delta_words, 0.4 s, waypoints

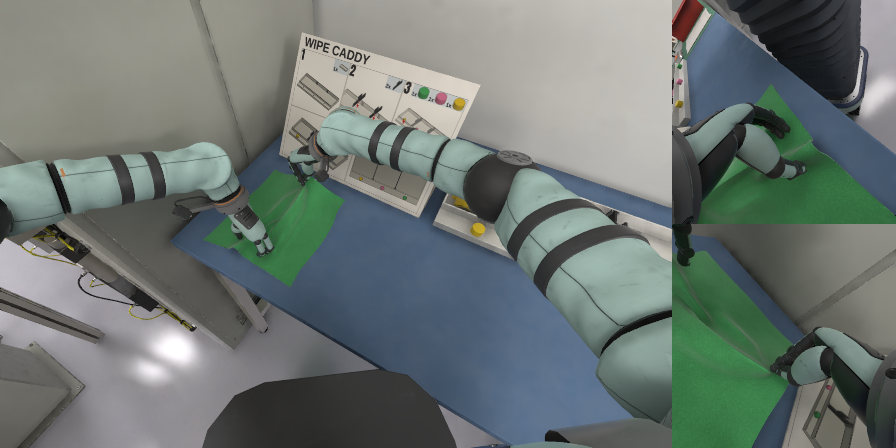R -72 524 491, 0 100 0, -86 0 52, 0, tips 11 42 101, 19 39 105, 5 50 105. L -181 556 332, -24 96 13, -83 -27 48, 45, tips 12 -10 104, 20 -68 105, 6 -68 105. Base. Camera 577, 1 82 57, 100 -1 0

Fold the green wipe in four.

R right 0t503507497i498493497m500495498 L right 11 down 4 near 5 tipnear 3 tipright 6 close 1t500500500i500500500m500500500
